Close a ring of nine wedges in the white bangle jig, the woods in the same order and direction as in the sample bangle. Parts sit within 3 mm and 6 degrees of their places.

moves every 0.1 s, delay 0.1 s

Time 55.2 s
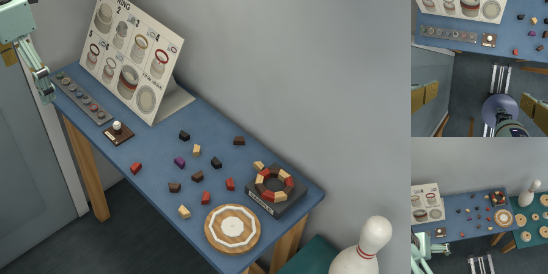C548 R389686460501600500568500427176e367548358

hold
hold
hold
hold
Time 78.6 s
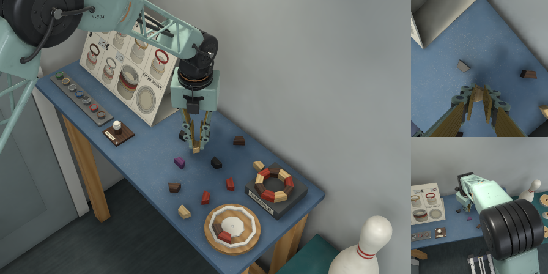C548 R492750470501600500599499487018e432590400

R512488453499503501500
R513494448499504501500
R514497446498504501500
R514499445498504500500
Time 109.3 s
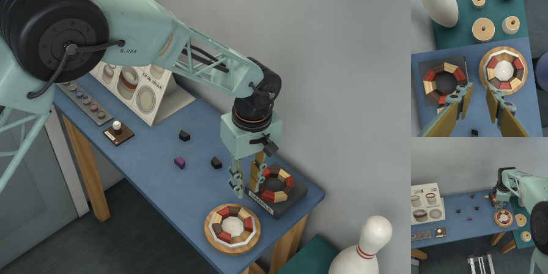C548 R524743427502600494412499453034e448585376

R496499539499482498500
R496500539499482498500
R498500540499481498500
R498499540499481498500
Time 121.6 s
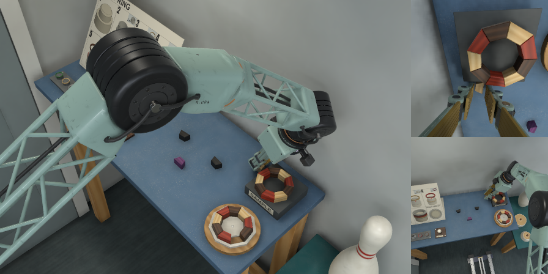C548 R537755456476591535417499445021e473611377

R500500500
hold
R500499500500500500495
R500492500
R500484500
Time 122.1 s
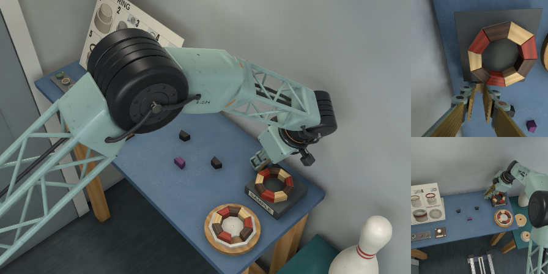C548 R537754456476591535417499444018e473611377

R500476500
R499472499500499500500
R497470492500494500500
R495471485500489501500
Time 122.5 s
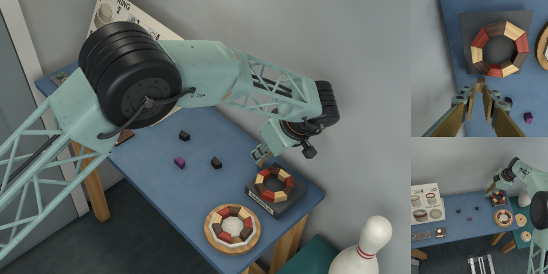C548 R537746456476591535417499444018e470607376

R493480477500485501500
R490488470500482502500
R488495465499480502500
R487498462499480502500
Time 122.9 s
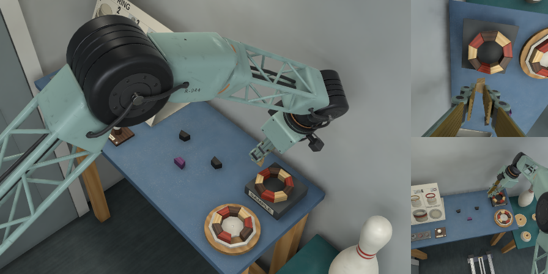C548 R534737447471591530429501429018e468602372

R487499462498480501500
R487499461498480501500
R488500462498480501500
R488501462498480501500
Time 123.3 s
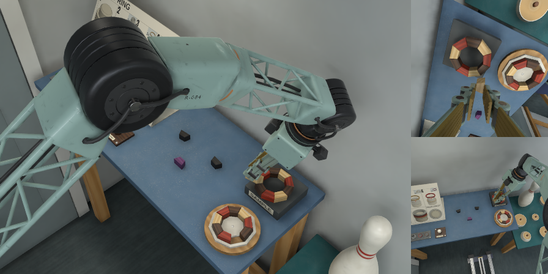C548 R529736431464591521451501413018e469600367

R488501461498480501500
R488500461498480501500
R488501461498480501500
R489502462498480501500
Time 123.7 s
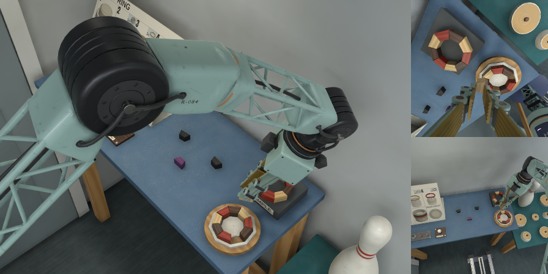C548 R524736415460591511477501403018e468597363

R490507465498480501500
R491514468498480501500
R492515475498482501500
R494513482498484500500
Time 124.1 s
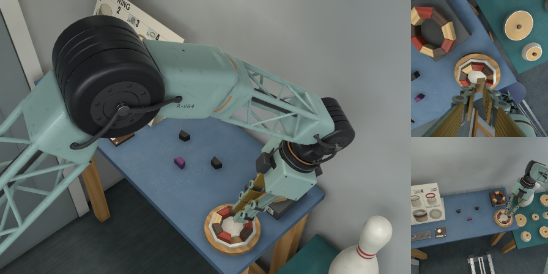C548 R520738401458591499504501400018e467595361

R496508489498488499500
R497505494498492500500
R498502498499496500500
hold
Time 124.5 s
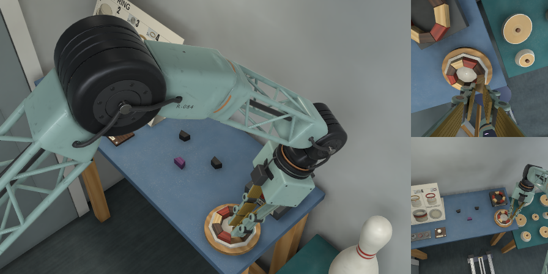C548 R518742395459591490521499402018e467596362

R500500500
hold
hold
hold
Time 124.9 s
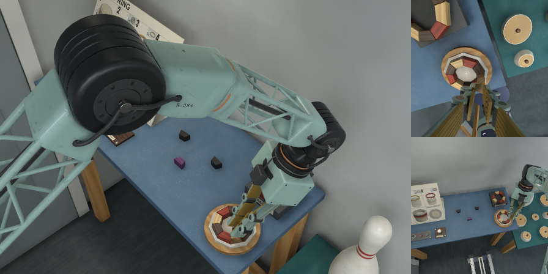C548 R518742395459591490522499403018e467596363

R500505500
R500510501
R500514501
R500514501
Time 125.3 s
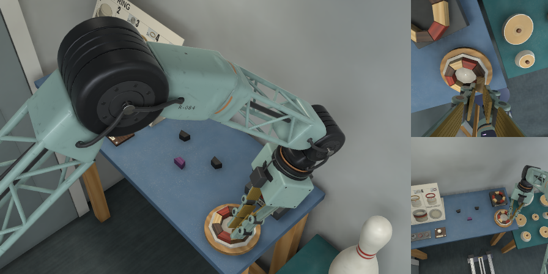C548 R518745395459590490522499403018e468597363

R499513500
R499511500
R500508500
R501506500
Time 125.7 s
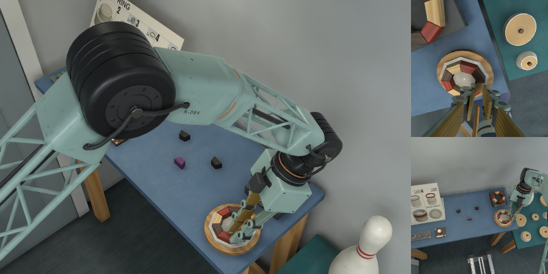C548 R518750395459590490522499403018e470600364

R500505499
R499504499500499500516
R499503499
hold
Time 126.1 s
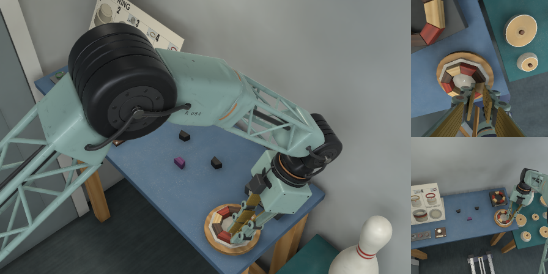C548 R518751396459591490523499403020e470600364

hold
hold
hold
hold
R500492500
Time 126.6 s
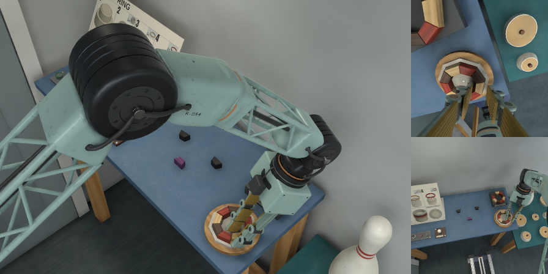C548 R518751395459591489523499403034e470600365

R500483500
R498473499501500496500
R496468498502500493526
R490465496502500489500
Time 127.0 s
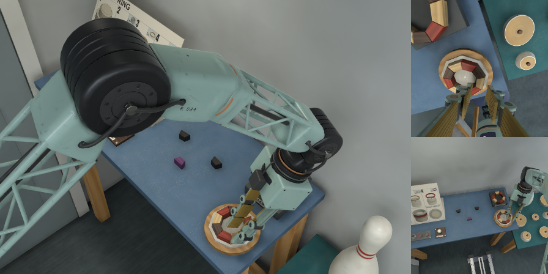C548 R518746395461591490523499403035e467596363

R487466494503500486500
R482468492503500485500
R481470490503500484500
R481475492503500485500
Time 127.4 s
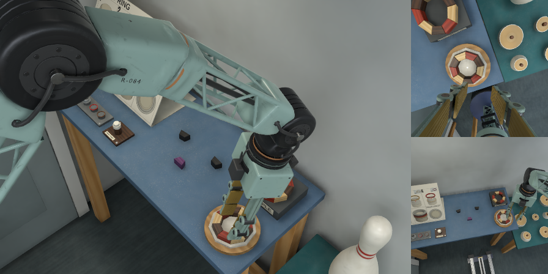C548 R513732393478597494523499403061e449577356

R483480493503500486500
R489487494502500490500
R493493495501500494500
R498497497
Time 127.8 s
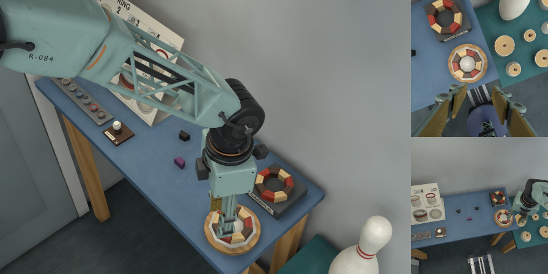C548 R506724389498600499522500403061e429563348

R499499499500500500500
hold
hold
R503505502500500500460
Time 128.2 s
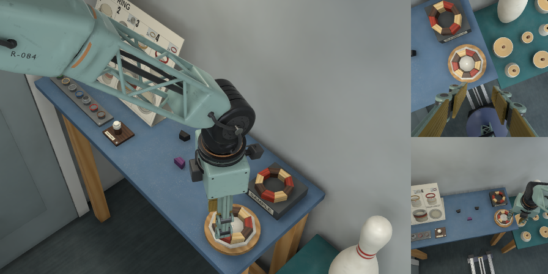C548 R505723389500600500522500403061e426561347

R507512504500500500460
R513522507500500500460
R516529509500500500460
R517533510500500500460
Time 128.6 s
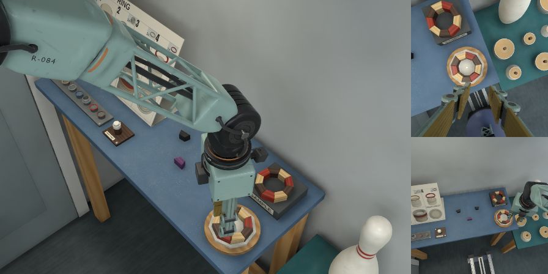C548 R509729391500600499522500403038e431564350

R515533510500500499470
R512531508
R507529506
R504523503
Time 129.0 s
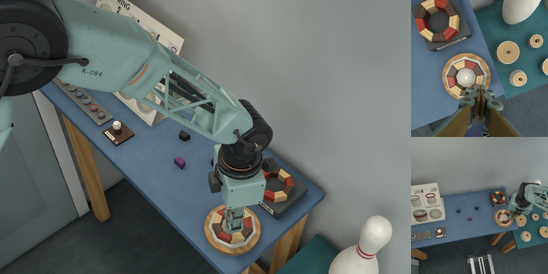C548 R515742395499600499522499403000e442573356

R501517501
R500510500
R500507499
R500506499
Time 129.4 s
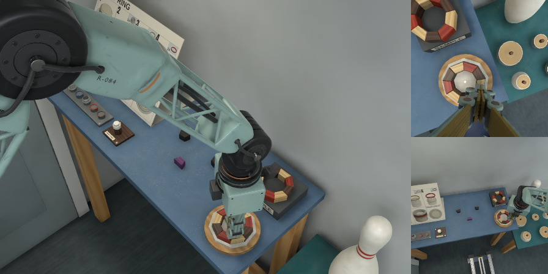C548 R515749395500600499522499403000e446576358

R500505499
R500503500
R500503500
hold
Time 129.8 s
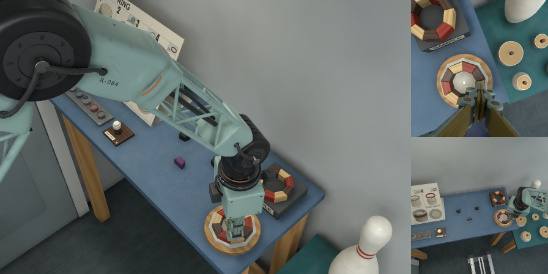C548 R515751395500600499522499403000e447577359

hold
hold
R500494500
R500486500
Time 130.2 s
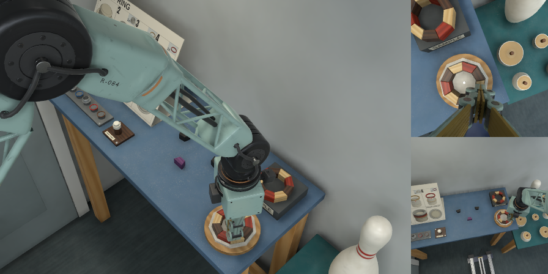C548 R515751395500600499522499403000e447577359

R499476499
R497469498500500500540
R491464495500500500540
R484463492500500501540
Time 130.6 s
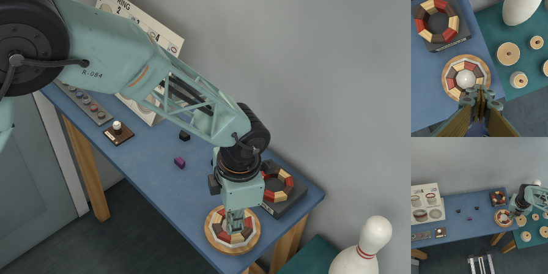C548 R514741394501600500522499403000e442573356

R479467490500500501540
R478472489499500501540
R480479490499500501540
R483485492499500501540
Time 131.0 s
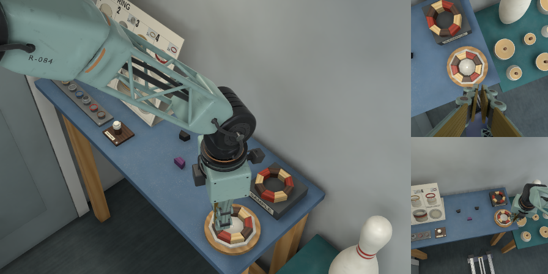C548 R506727390501600500522499403014e430564350

R488492494500500502539
R494496497
R498499498
R499501500499500501500
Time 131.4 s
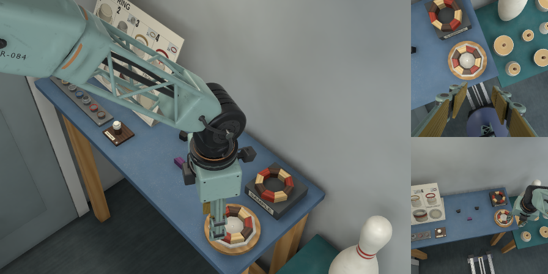C548 R502724388501600500522500403060e425560347

R500500500
hold
hold
hold
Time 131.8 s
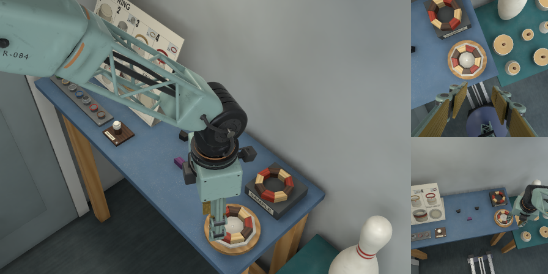C548 R502724388500600499522499403060e425560347

hold
hold
hold
hold
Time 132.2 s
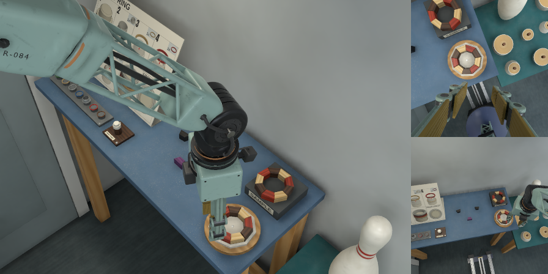C548 R502724388500600499522499403060e425560347

hold
hold
hold
hold
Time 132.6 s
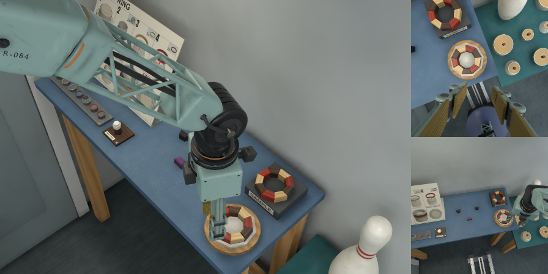C548 R502724388500600499522499403060e425560347

done
